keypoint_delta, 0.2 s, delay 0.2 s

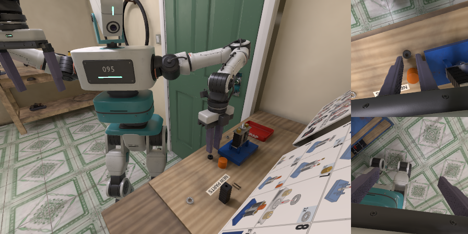R -446 151 504, 0 100 0, -100 0 6, 128. L 137 404 491, 0 100 0, 84 0 54, 27. Camera 1309, -1 48 88, 100 2 0

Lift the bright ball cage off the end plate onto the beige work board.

R500500500 L543408511510500472486500530
